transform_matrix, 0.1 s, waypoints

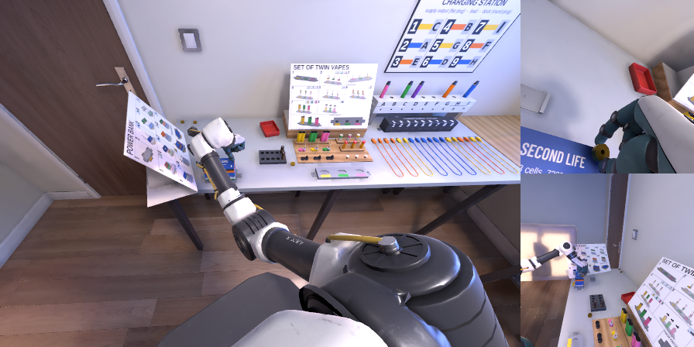R 615 -255 103, 0 -1 -100, 71 -70 0, 2, tips 6 34 125, 24 58 125, 7 45 69, -10 41 62, -22 40 56. Base. Head -32 47. Camera 77 -45 646, 55 -36 -75, -53 -85 2
matrix: 0.702 0.712 0.000 0.615 0.712 -0.702 -0.007 -0.255 -0.005 0.004 -1.000 0.103; gripper: 0.002; thumb: 0.006 0.034 0.125; index: 0.024 0.058 0.125; middle: 0.007 0.045 0.069; ring: -0.010 0.041 0.062; little: -0.022 0.040 0.056
base: 0.000 0.000 0.000
head: -0.560 0.820

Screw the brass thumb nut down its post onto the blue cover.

matrix: 0.704 0.711 0.001 0.616 0.711 -0.703 -0.009 -0.255 -0.006 0.007 -1.000 0.103; gripper: 0.000; thumb: 0.019 0.048 0.120; index: 0.019 0.046 0.119; middle: 0.007 0.045 0.068; little: -0.021 0.041 0.057
base: 0.000 0.001 -0.001
head: -0.544 0.826
